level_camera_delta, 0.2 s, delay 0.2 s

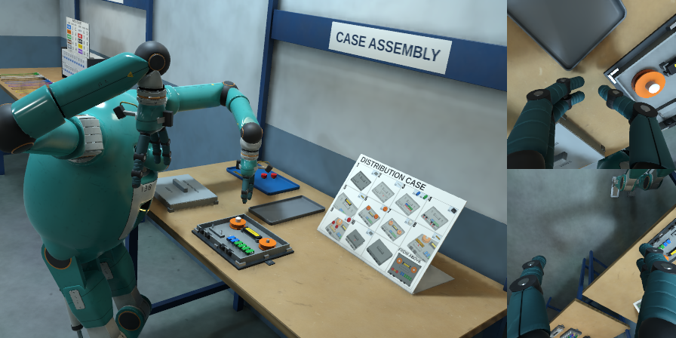R -186 399 1033, 1 100 0, 19 0 98, 126, tips 0 -75 146, 12 74 147, -12 74 147. L 40 706 1634, 0 100 0, -13 0 -99, 19, tips 0 18 145, 12 -18 147, -12 -17 146. Base. Camera 780, 3 34 94, 100 -9 0

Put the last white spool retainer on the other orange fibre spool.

R500500500i500500500m500500500 L508499619500421500501t500501500i500500500m500500500 B500500500
